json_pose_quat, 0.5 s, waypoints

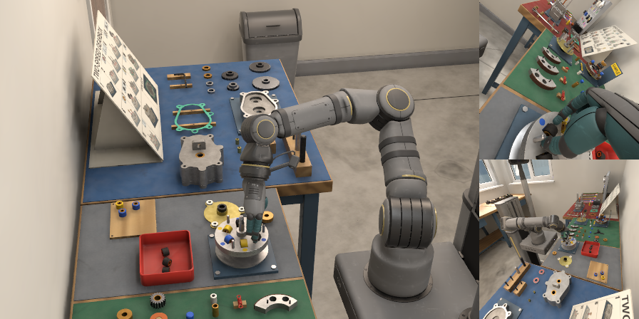R 366 -47 72, 0 0 -100, 33 94 0, 12, tips 13 22 105, 13 56 105, 5 36 62. Base. Camera 547 993 979, -12 -82 -56, -99 15 -1
{"arm": {"position": [0.366, -0.047, 0.072], "rotation": [0.001, -0.167, -0.986, -0.002], "gripper": 0.012, "thumb": [0.013, 0.022, 0.105], "index": [0.013, 0.056, 0.105], "middle": [0.005, 0.036, 0.062]}, "base": [0.000, 0.000, 0.000]}

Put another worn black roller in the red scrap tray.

{"arm": {"rotation": [0.001, -0.167, -0.986, -0.001], "gripper": 0.000, "thumb": [0.012, 0.032, 0.105], "index": [0.013, 0.050, 0.105], "middle": [0.006, 0.037, 0.063]}}
